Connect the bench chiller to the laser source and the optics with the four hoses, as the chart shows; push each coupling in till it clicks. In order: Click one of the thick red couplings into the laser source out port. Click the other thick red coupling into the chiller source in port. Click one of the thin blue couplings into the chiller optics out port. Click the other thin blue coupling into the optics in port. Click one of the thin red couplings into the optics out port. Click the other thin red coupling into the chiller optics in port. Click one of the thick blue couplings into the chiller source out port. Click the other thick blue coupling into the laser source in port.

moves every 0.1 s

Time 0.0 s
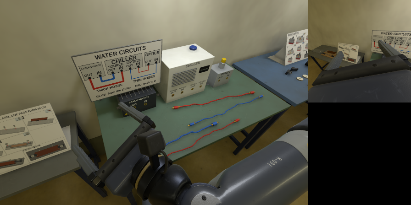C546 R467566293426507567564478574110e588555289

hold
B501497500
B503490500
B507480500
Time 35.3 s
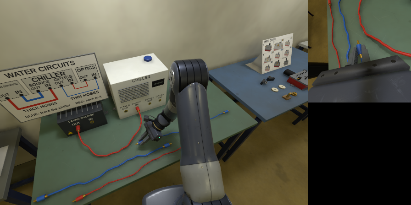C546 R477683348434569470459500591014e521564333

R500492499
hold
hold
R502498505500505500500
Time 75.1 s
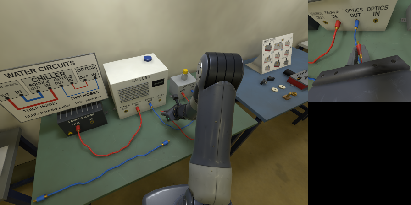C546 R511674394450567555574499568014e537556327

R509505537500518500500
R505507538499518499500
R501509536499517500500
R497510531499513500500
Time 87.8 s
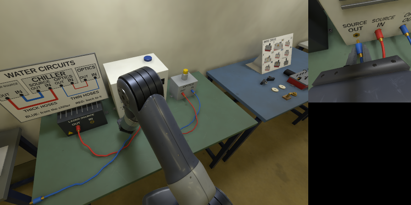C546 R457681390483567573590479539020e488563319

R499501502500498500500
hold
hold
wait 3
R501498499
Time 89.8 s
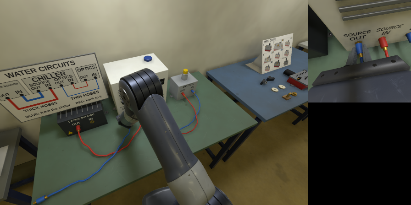C546 R454682397483567572589480540020e488567322

R496498511
R496498514
R496498513
hold
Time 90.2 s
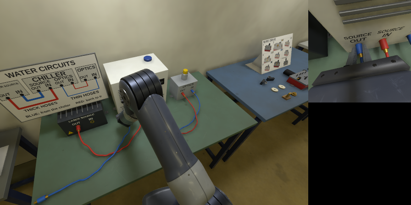C546 R453682399483568571589480540020e487568323

R499498505
R501498501
R503498497
R504498495
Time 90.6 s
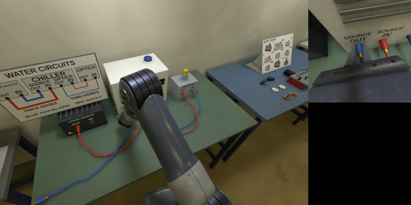C546 R454682397482567572589480540020e488567322

R504498494
hold
hold
R501498498500500500500
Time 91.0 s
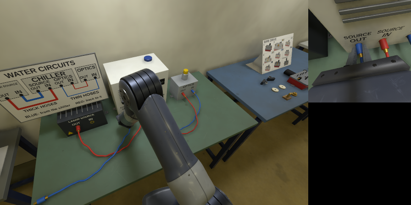C546 R454682397482566573589480540020e488567322

hold
hold
R502498498
R501499499
hold
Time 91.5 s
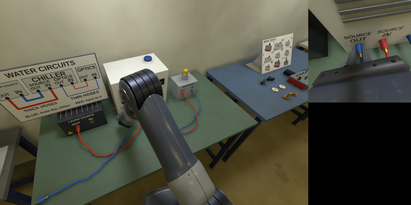C546 R453682398482567572589480540020e488567323

hold
hold
R501499499500500500516
hold
hold
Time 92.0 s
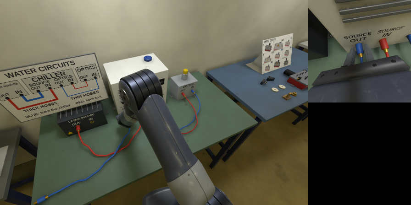C546 R453682398482567573589480540034e488567323

hold
R501497498
R503489494
R502481486499498499500
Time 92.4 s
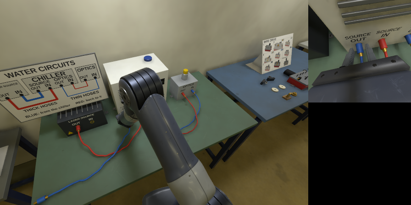C546 R454679396482567572589480541036e488566321

R494478471497493498500
R486480459495488496500
R480488456494485495500
R475497456493484496500
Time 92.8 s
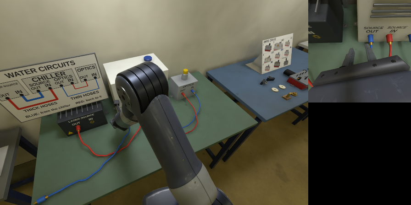C546 R446672379474573563579478558036e490556312

R474503458492483497500
R474504459492483497500
R474505459493483498500
R474504461493483499500
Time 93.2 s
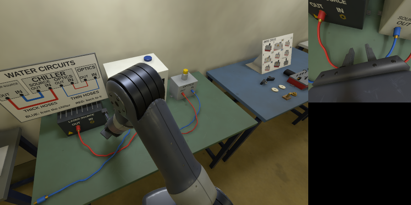C546 R434674361462580546560483578036e487553306

R476503462493482500500
R476503462494482500500
R476503462495482501500
R476503462494482502500
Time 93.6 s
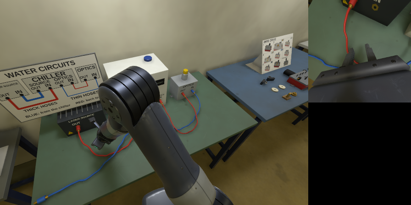C546 R423676345452583527537491593036e485553302

R475502462495482503500
R475502462495483504500
R476502461496483505500
R476503461496482505500
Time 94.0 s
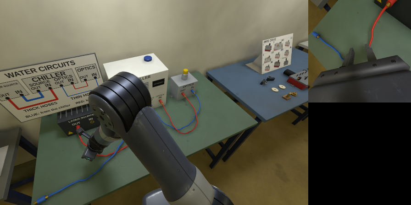C546 R411677328442581508511498599036e480554299

R476503461496482505500
R476502461497483505500
R475501460498483506500
R475502458498482507500
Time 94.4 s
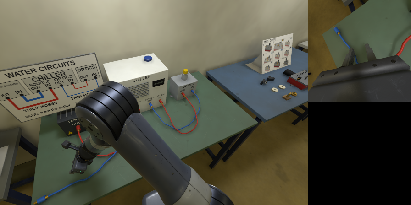C546 R400678310436576488484502599036e474558297

R474503458498482507500
R473504458498483507500
R473508458498484508500
R473513461499484508500
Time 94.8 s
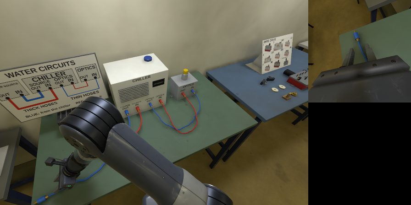C546 R388682291434569470459501591036e466565293

R479516472499488505500
R487516484499493503500
R495510493
R499502499500499501500
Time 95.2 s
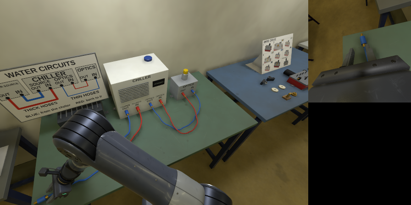C546 R382687285434566463451500587036e459573292

R501499500
hold
R499500500
R490503499
